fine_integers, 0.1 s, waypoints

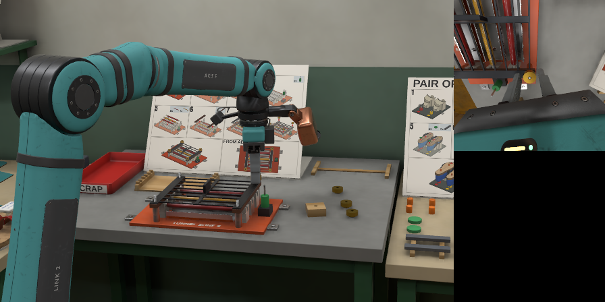R 753 -30 69, 0 0 -100, 86 51 0, 34. Camera -598 -880 598, 79 54 -28, 55 -83 -4
75282,-3011,6917,15598,27256,-67,3409

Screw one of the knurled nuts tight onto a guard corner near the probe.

75300,-2995,6945,-555,31412,-90,3409
